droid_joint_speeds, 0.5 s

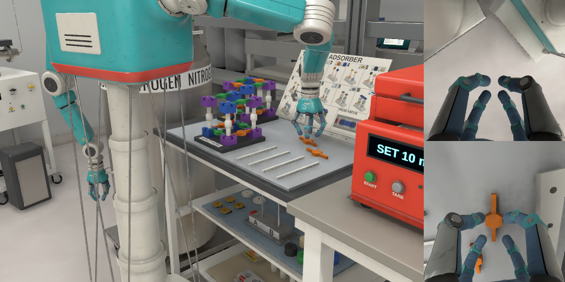R joints 52 60 -83 81 -101 56 -74, 448 -397 908, 1 0 -100, 32 -95 0, 40, tips 0 -27 123, 26 0 123, 0 26 123, -26 0 123. L joints -1 29 -71 50 -160 24 -36, 82 341 592, 0 0 -100, 0 -100 0, 20, tips 0 17 123, 17 0 123, 0 -17 123, -17 0 123. Torso joints 650. Base. Camera -755 -1005 1361, 71 62 -34, 64 -76 -4

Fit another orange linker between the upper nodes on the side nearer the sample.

[-0.06, -0.10, -0.01, -0.15, 0.00, -0.06, -0.06, 0.68, 0.000, 0.000, 0.000, 0.000, 0.000, 0.000, 0.000, 0.000, 0.000, 0.000, 0.000, 0.000, 0.00, 0.00, 0.00, 0.00, 0.00, 0.00, 0.00, 0.84, 0.000, 0.000, 0.000, 0.000, 0.000, 0.000, 0.000, 0.000, 0.000, 0.000, 0.000, 0.000, 0.000, 0.000, 0.000, 0.000]
